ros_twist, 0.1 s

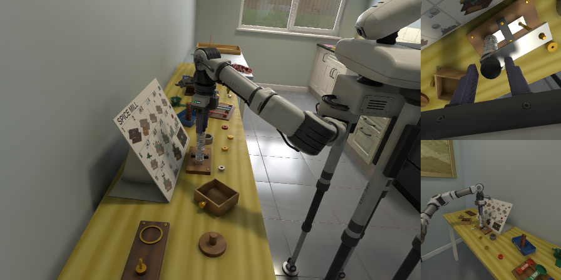R 708 85 1022, 0 0 -100, -27 -96 0, 40. Camera 664 874 1402, 1 -88 -48, -99 -6 8

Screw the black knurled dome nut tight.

twist: {linear: {x: 0.002, y: -0.001, z: 0.007}, angular: {x: 0.00, y: 0.00, z: 2.00}}
gripper: {position: 0.040}
